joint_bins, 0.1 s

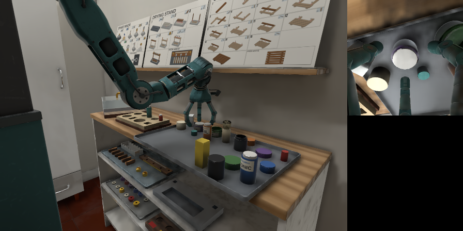R joints 27 23 92 33 -89 131, 514 -153 43, 1 0 -100, -87 -49 -1, 79, tips 0 -47 152, 41 24 152, -42 24 152. Torso joints 714. Camera -217 -525 287, 79 55 -25, 57 -82 -1

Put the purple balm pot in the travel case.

128 128 126 128 128 128 101 128 132 128 125 126 128 131 126 128 128
